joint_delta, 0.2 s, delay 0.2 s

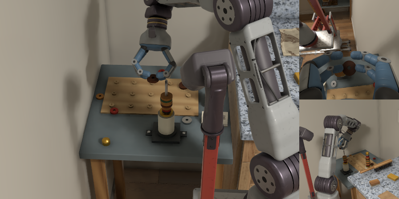R joints -36 24 92 28 99 -53, 592 350 234, -70 6 -71, 8 100 0, 16, tips 19 -21 129, 18 11 128, -18 22 130, -18 -22 130. Torso joints 299. Camera -563 249 1118, 77 7 -64, 8 -100 -2

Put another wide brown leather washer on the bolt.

R527436582513476511499i500500500m500492497r500508497
